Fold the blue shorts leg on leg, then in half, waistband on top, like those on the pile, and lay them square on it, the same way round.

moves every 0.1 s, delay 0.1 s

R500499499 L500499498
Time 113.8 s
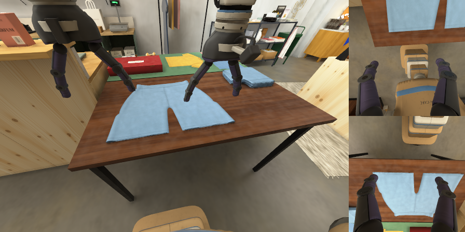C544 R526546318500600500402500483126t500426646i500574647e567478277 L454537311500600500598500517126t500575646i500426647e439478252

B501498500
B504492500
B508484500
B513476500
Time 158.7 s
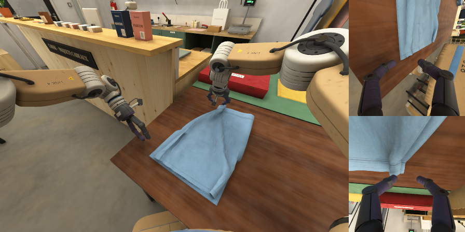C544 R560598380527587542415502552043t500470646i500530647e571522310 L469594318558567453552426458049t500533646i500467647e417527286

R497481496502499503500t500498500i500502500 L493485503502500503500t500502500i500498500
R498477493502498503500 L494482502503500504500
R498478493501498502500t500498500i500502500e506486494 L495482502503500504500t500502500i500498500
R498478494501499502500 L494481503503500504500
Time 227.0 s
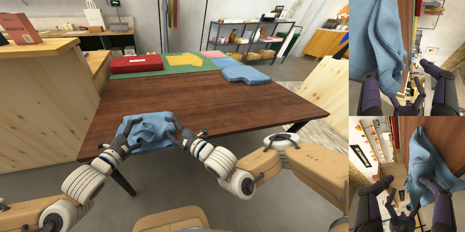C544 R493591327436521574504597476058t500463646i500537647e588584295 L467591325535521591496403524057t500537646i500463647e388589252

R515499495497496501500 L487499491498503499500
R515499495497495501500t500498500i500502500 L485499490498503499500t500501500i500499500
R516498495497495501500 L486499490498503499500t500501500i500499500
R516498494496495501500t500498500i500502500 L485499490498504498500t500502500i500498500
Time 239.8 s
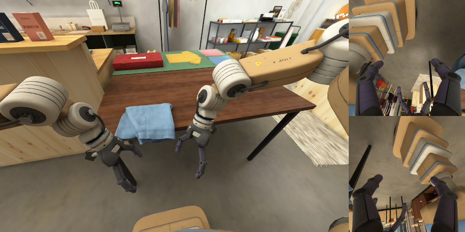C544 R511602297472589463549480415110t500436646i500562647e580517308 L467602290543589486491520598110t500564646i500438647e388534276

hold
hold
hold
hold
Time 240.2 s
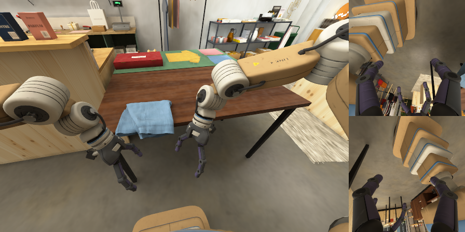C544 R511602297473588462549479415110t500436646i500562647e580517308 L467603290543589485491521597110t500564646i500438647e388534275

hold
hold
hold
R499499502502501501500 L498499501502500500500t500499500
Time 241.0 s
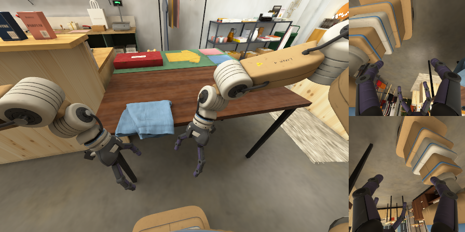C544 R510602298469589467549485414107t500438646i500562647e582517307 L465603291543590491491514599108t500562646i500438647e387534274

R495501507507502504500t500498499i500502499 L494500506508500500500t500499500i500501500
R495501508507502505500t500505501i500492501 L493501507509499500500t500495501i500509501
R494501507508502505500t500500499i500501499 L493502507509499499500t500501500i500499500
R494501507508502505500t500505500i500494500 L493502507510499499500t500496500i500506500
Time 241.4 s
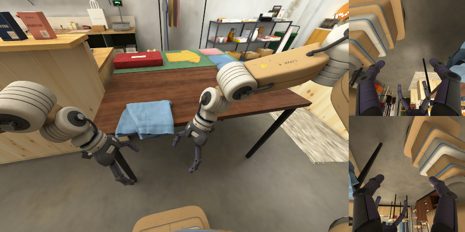C544 R507603302462590477547497412102t500440647i500559647e584518307 L463604295544590502490503599101t500560647i500442647e383534271

R494502507508503506500t500498499i500503499 L493501507510499500500t500501499i500498499
R494502508509503506500t500499499i500502499 L493501507511499500500t500497500i500505500
R494502508510502506500t500499500i500500499 L493502507511499500500t500501500i500499500
R493502508510503506500i500500499 L492502507511499500500t500499500i500498500
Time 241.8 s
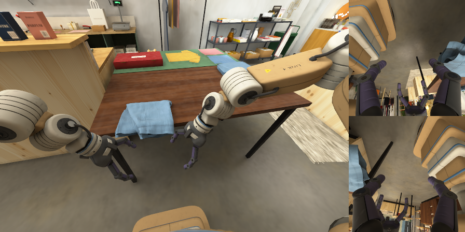C544 R504605306455588490543512410100t500441646i500558647e586520307 L459605299544588516489488599097t500558646i500445647e379537268

R493503508510503507500t500502500i500499500 L492502508512499500500i500500499
R493503508510503507500 L492503507513499500500i500499499
R494503507510503507500t500501500i500498500 L492503506513499500500t500499500
R494504506511503507500t500504501i500492501 L493503507513499499500t500499500i500499500
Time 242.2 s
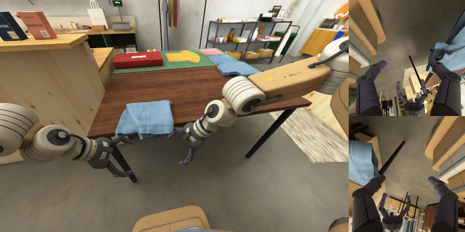C544 R500606311446584505537529412097t500443646i500557646e588523308 L456606303544584532488471595096t500557646i500445647e374540263

R493504506511503507500t500502500i500498500e502512502 L493504507513499499500i500502500
R493504506511503507500t500506501i500491501 L493504506513499500500t500495500i500508501
R493504505511503507500t500501500i500501500 L493503505513499500500t500497500i500502500
R494504505512503506500t500501500i500495500 L494504504513500500500t500494500i500509500
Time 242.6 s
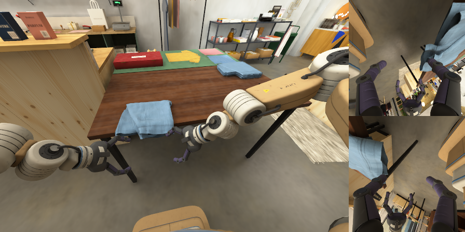C544 R497608314439576521530547417089t500446646i500552647e590529309 L453608307544576548486453587092t500555646i500447647e370547257

R494504504513503505500t500497499i500502499 L494504504513500501500t500499500i500499500
R493504504513502504500t500500499i500502499 L494504504513500502500t500499500i500504500
R494505504513502504500 L495504504513500502500t500501500i500497500
R494505503512502504500i500501500 L495504504513500502500
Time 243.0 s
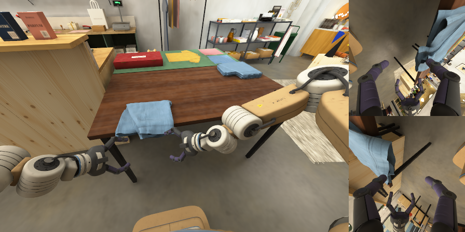C544 R494610317434566536523563426088t500446646i500551647e589539310 L450610309543566561487437577085t500552646i500450647e366555248

R494505503512502503500t500501500 L495504504513500502500i500498500
R494504503512502503500 L495504504513500502500t500499500
R495505503512502504500t500501500i500498500 L495505504513500502500t500498500i500501500e501519484
R496505503512502504500t500505500i500492500 L495504503512500502500t500499500
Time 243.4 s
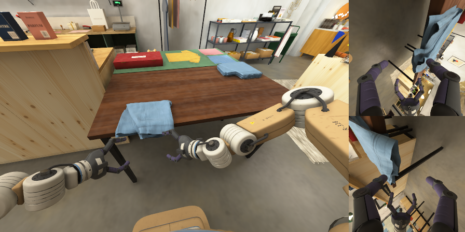C544 R491613319433556549518576438088t500448646i500552646e590553308 L447613312541555572489424564086t500552646i500449647e365564239

R496505503512502503500t500500501i500499500 L496504503512499502500
R495504503512502503500t500501500 L496504503512499502500t500496500i500506500
R495504502511502504500i500502500 L496504503512500502500t500501500i500500499
R496503502510502504500 L497503502511500502500t500496500i500507500
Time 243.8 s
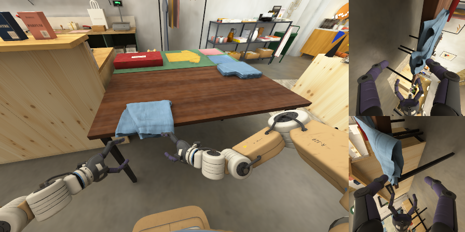C544 R489615321433544559513586451083t500449646i500549646e588570304 L445615314540543581491414550083t500550646i500451647e366571234

R496504501510502503500i500498500 L497504501510500502500t500501500i500499500
R496504501510502503500i500499500 L498504501509500502500t500499500
R497503501509502503500t500501500i500498500 L498503501508500501500
R498502501508501502500i500499500e494517488 L498503501508499501500
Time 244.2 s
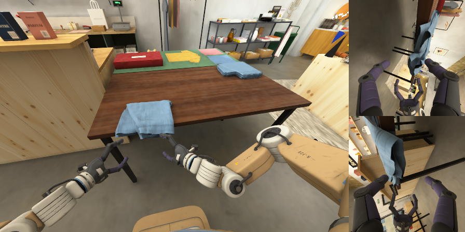C544 R487617323433533566508592463082t500450646i500549646e583581299 L443617315539532586494407537079t500549646i500453647e368577231

R498503500508501502500i500498500 L499503500507499501500
R498503499507501502500i500500501e496516487 L499502500507500501500
R499502499506501502500i500501500 L499502499506500501500
Ri500501500 L500501499
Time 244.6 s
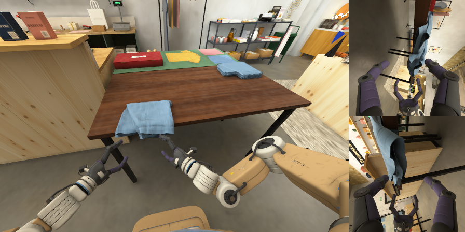C544 R486619323433523571505596473080t500451646i500547647e580589294 L442618316538523589495404527080t500549646i500452647e370581229

R500499499
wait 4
L501498500
hold
L501499500
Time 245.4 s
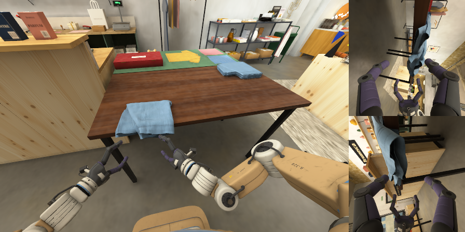C544 R486619323433521572504597476081t500451646i500548647e580590292 L442619316538521590496403524080t500549646i500452647e371582229

L501499500
hold
hold
R501496501t500498500i500502500 L501496501500499501500t500502500i500498500
R502493502500501500500t500495500i500505500 L501494502500498501500t500505500i500495500
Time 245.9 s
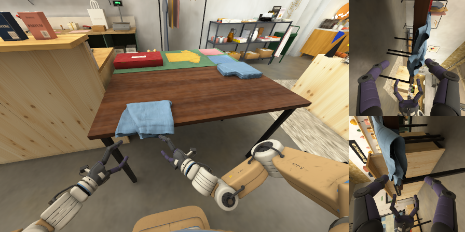C544 R486619323433521572504597476081t500451646i500548647e580590292 L442619316538521590496403524080t500549646i500452647e371582229

R502492503 L500493503500498501500
R501491504501501500500t500495500i500505500 L500492504500497501500t500505500i500495500
R501492505t500495500i500505500 L500492506501497501500t500504500i500495500
R501493506500501500500 L500493506500497501500t500504500
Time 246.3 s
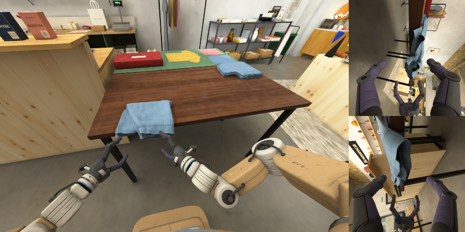C544 R486616325434520573504597477092t500445646i500554647e580589293 L442616318534521592496403524091t500555646i500447647e372582230

R500495507t500497500i500504500 L500495507500497501500t500503500i500496500
R500497508i500502500 L499497508500497501500
R499499510 L499498509
R499499511 L499498511
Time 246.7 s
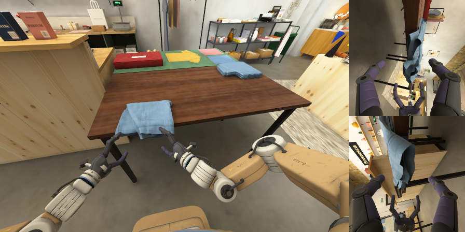C544 R486615329435521573504597476100t500442646i500558647e580587295 L441615322530522593496403524099t500558646i500442647e373583232

R499498513 L498498512
R498498514 L498499513
R498499515 L498499514
R498499515 L498499514
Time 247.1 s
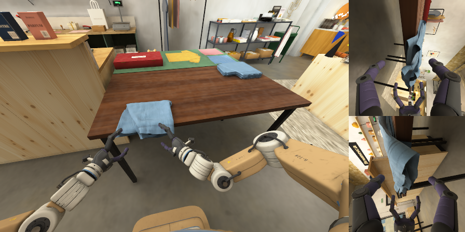C544 R485615335435520573504597476100t500441646i500558647e581584297 L440615328530522593496403524099t500558646i500442647e373583235

R498499515 L498499513
R498498514 L498499514
R498499513 L498499513
R499499512 L499499511
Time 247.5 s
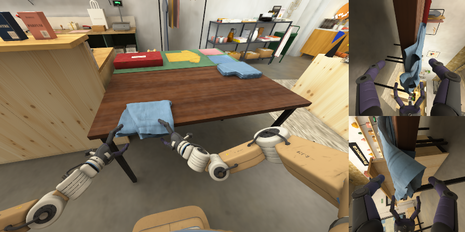C544 R483615342435520573504597476100t500441646i500558647e581581299 L439615334530522593496403524099t500558646i500442647e374582238

R499499510 L499499509500500500500
R499499509 L499499507
R499499506 L500499505e501497507
R500500504 L500500504
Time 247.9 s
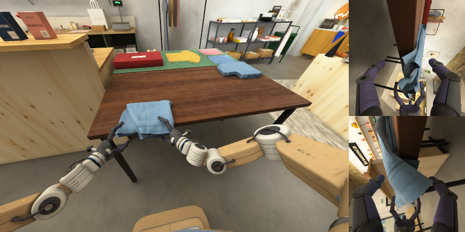C544 R483615347435520573504597476100t500441646i500558647e580580300 L438616338530522593496403524099t500558646i500442647e375582240

R500503503 L500504503
R500506502 L500506502
R500507501 L500507501
R501508500 L500507501
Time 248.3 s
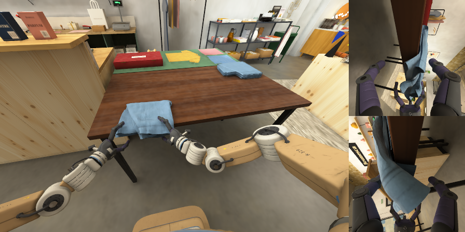C544 R482617348435520573504597476100t500441646i500558647e580580300 L438618340530521593496403524099t500558646i500442647e376582242

R501508500 L500507501
R500506500 L501506500
R501503500 L501503499
hold
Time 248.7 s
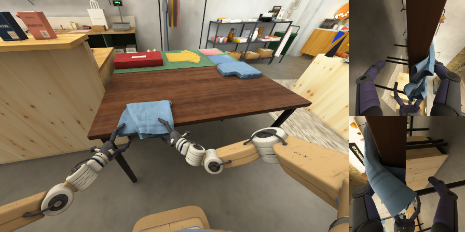C544 R482621349435520573504597476100t500441646i500558647e579582299 L438621340530522593496403524099t500558646i500442647e377583242

R501499499
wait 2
R501500499 L500499499
R501501499 L500500499
R500502499 L501501499
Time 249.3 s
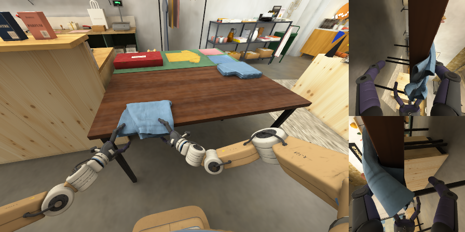C544 R482622349435521573504597476100t500441646i500558647e578582299 L438622340530522593496403524099t500558646i500442647e377584242

R500501499t500501501 L501501500
R501501499 L501501500
R501502499 L501500499
R501502499t500503500 L501500499
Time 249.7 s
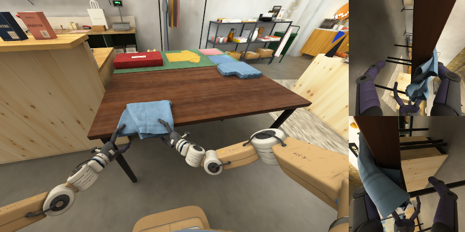C544 R482623349435520573504597476102t500439646i500558647e578583299 L438623340530522593496403524099t500558646i500442647e378584242

L501501499
R501501500t500505500 L501501499
R501502500 L501501499
R501501499t500506501
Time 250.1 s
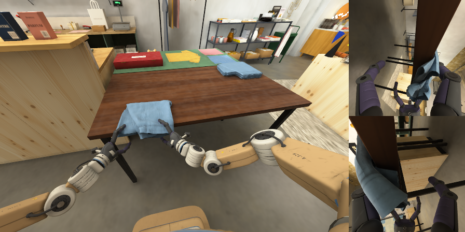C544 R482623349435520573504597477103t500439645i500558647e578583298 L438624340530521593496403524101t500559646i500442647e378585242

Rt500507501 Lt500499500
R501501499 L500500500
Rt500508501 Lt500498500
L501500499t500497500
Rt500509502
R501502498 L501500498t500496500
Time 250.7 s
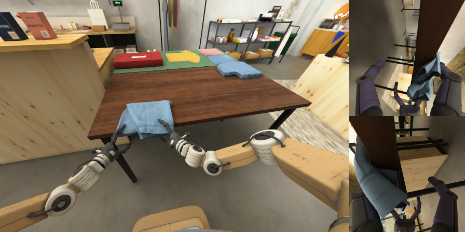C544 R482623349435520573504597477103t500439645i500558647e578584298 L438624340530521593496403523102t500561646i500442647e378585243

R501502497t500510502 L501500497
R502501496 L501500496t500495501
R502501495t500511501 L501500496
R502502494t500511501 L501501495t500494501
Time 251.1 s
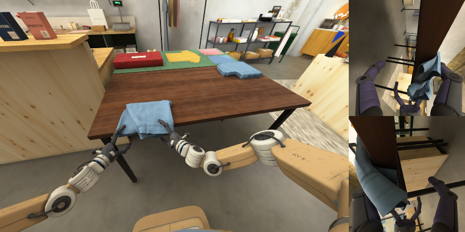C544 R482623348435520573503597477102t500439646i500558647e578584298 L438624340530521593496403523102t500561645i500442647e378585242

R502502493t500511501 L501500494
R502502493t500512501 L502500493t500493501
R502502493 L502500494t500492501
R502502494 L501500495
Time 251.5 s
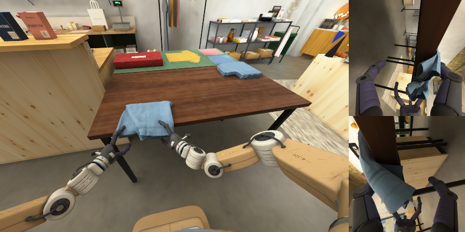C544 R483623347435520573503597477101t500440646i500558647e578584298 L438624338530521593496403524102t500561646i500442647e378585241

R502502495500500499500 L501501495t500491501
R502502495t500512500 L502501495
R501502495 L502500495t500491501
Rt500512500 Lt500490501
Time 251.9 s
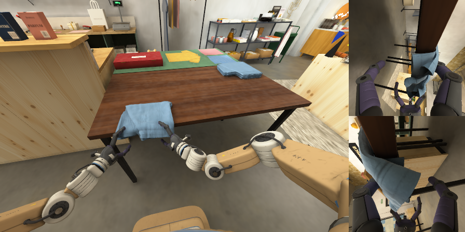C544 R483623345435520573504597477101t500440646i500558647e578585297 L438624337530521593496403523102t500561646i500442647e378586240

hold
Rt500513501
hold
Lt500490501
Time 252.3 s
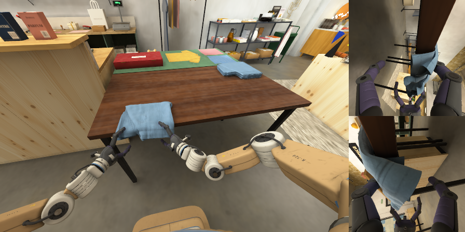C544 R483623345435520573504597477100t500441645i500558647e578585297 L439624336530521593496403523101t500560646i500442647e378586240

hold
hold
hold
Lt500490501
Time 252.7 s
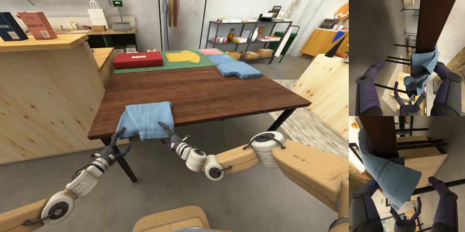C544 R483623345435520573503597477100t500441645i500558647e578585297 L439624336530521593496403523101t500559646i500442647e378586240

Rt500513502
hold
hold
Rt500513501 Lt500489501
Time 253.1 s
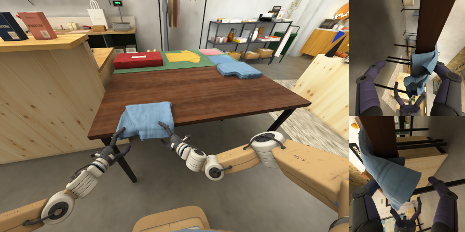C544 R483623345435520574503597477100t500441646i500558647e578585297 L438624336530521593496403523100t500559646i500442647e378586240

hold
hold
Rt500514501
Lt500493501
L501498498501500501500i500507501
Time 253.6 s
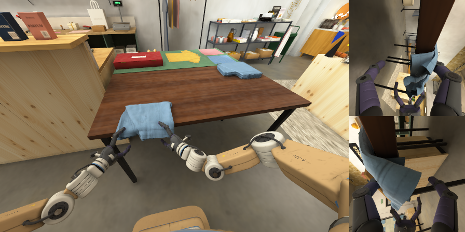C544 R483623345435520574503597477100t500441646i500558647e578585297 L438624336530521593496403523100t500559646i500442647e378586240

L501495499503500501500t500499500i500503500
L501492500504500501500t500491501i500511501
L500490500504500501500t500498500i500501500
L500490501505501500500t500495500i500507500
